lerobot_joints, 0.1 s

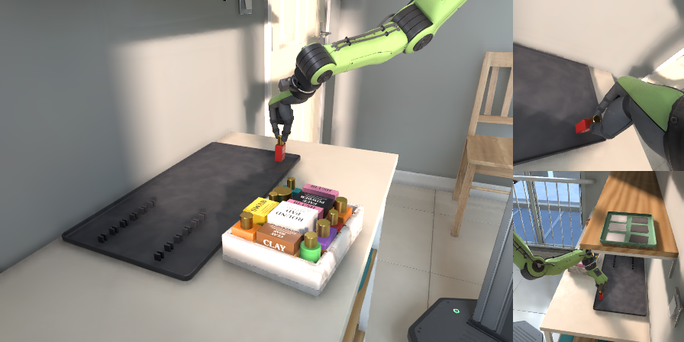R joints 3 39 77 -85 95, 381 -552 872, -1 -3 -100, -16 -99 3, 4, tips 15 31 124, 16 58 126, 7 44 67, -10 41 58. Torso joints 843. Base. Camera 1019 121 1189, -58 -70 -41, -77 64 -1
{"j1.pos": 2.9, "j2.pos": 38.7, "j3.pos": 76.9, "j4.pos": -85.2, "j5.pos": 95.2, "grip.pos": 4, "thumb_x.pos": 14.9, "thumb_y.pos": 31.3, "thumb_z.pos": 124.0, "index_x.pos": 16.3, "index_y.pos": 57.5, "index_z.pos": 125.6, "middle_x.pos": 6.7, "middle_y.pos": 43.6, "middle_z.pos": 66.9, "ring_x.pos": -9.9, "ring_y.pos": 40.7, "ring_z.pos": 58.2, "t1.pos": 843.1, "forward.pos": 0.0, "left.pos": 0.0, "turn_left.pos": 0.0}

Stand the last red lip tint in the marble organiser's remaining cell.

{"j1.pos": 2.4, "j2.pos": 40.2, "j3.pos": 82.1, "j4.pos": -90.3, "j5.pos": 94.5, "grip.pos": 0, "thumb_x.pos": 16.9, "thumb_y.pos": 43.3, "thumb_z.pos": 121.0, "index_x.pos": 18.1, "index_y.pos": 45.5, "index_z.pos": 121.5, "middle_x.pos": 6.7, "middle_y.pos": 43.5, "middle_z.pos": 63.9, "ring_x.pos": -9.9, "ring_y.pos": 41.4, "ring_z.pos": 56.9, "t1.pos": 843.1, "forward.pos": 0.0, "left.pos": 0.0, "turn_left.pos": 0.0}
